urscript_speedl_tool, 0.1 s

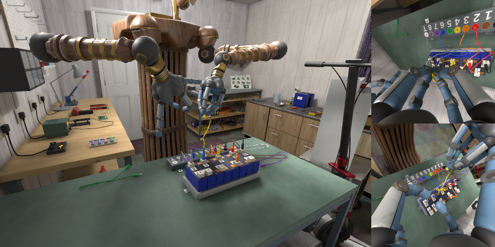R -15 191 732, 38 78 51, 74 7 -66, 24, tips 0 -22 163, 146 0 157, 0 22 162, -146 0 158. L 101 235 857, -30 86 -41, 42 51 75, 6, tips 0 12 179, 11 -1 180, 0 -13 179, -14 1 179. Base. Camera 529, 0 33 94, 100 -1 0

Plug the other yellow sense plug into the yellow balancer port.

speedl(in_tool([-0.216, -0.108, 0.100, -0.10, -0.57, 0.57]), a=5) # right
rq_move(223) # right
set_thumb([0.000, 0.000, 0.000]) # right
set_index([0.000, 0.000, 0.000]) # right
set_middle([0.000, 0.000, 0.000]) # right
set_ring([0.000, 0.000, 0.000]) # right
speedl(in_tool([0.020, 0.083, 0.097, -0.49, 0.05, 1.26]), a=5) # left
rq_move(255) # left
set_thumb([0.000, 0.000, 0.000]) # left
set_index([0.000, 0.000, 0.000]) # left
set_middle([0.000, 0.000, 0.000]) # left
set_ring([0.000, 0.000, 0.000]) # left
set_base([0.000, 0.000, 0.00])
